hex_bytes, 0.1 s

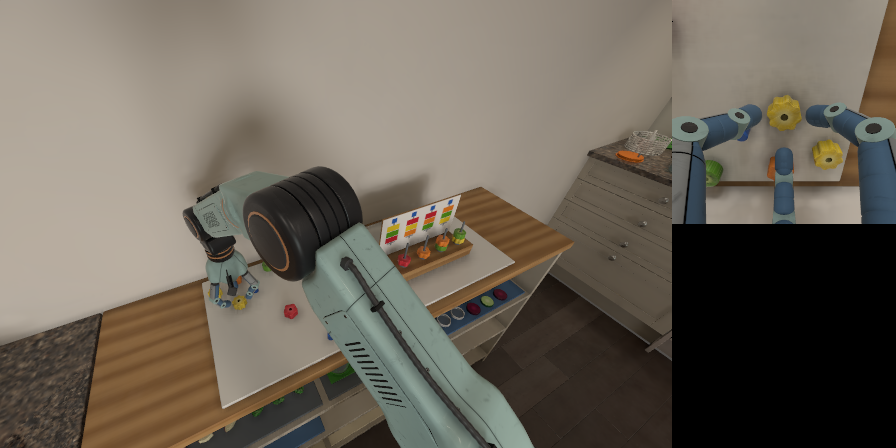R -260 608 451, 1 100 -1, -100 1 6, 45, tips 0 -31 146, 26 15 146, -26 15 146. Base. Head -27 39. Camera 662, 0 63 77, 100 0 0

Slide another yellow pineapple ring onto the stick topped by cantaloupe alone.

7FC807874800800800AF3800800800800800800800800800800800800800800
